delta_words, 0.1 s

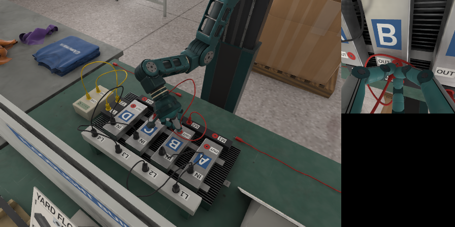R 40 635 510, 35 94 -2, -39 17 90, 1, tips 0 -13 151, -1 0 148, -11 7 151. Base. Camera 769, 2 74 67, 100 -3 0

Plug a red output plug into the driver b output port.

R right 1 down 3 open 28t500527482i474485474m533481472
